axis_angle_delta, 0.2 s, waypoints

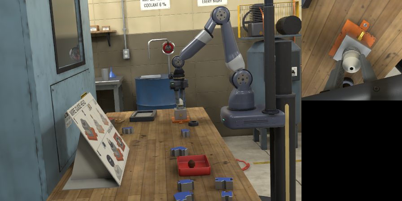R 406 2 113, 0 1 -100, -67 -74 -1, 32. Base. Camera 504 2135 476, 3 -99 -16, -100 -2 -7

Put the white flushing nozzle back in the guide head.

position: 0.0 0.0 -0.5; gripper: 4.9
base: 0.0 0.0 0.0
